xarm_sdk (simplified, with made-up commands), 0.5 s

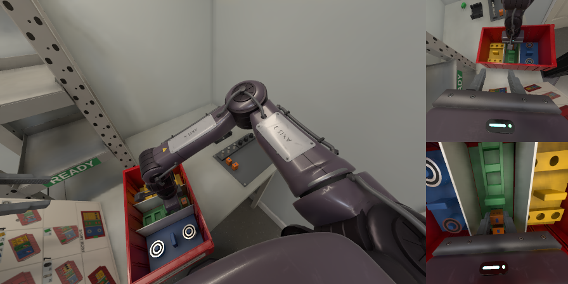R 405 15 45, 0 -1 -100, 100 3 0, 27. L 423 259 335, 22 -60 -77, -97 -7 -23, 50. Base. Head -24 45. Camera 130 -30 645, 64 -29 -71, -41 -91 0
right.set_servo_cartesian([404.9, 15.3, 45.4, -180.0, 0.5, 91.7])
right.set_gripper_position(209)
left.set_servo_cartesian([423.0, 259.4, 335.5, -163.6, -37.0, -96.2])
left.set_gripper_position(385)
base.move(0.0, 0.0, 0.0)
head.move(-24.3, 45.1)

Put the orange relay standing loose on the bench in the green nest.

right.set_servo_cartesian([404.5, 16.0, 35.8, -180.0, 0.5, 91.8])
right.set_gripper_position(0)
left.set_servo_cartesian([422.8, 259.4, 335.5, -163.6, -36.9, -96.2])
base.move(0.0, -0.1, 0.0)
head.move(-24.2, 45.1)
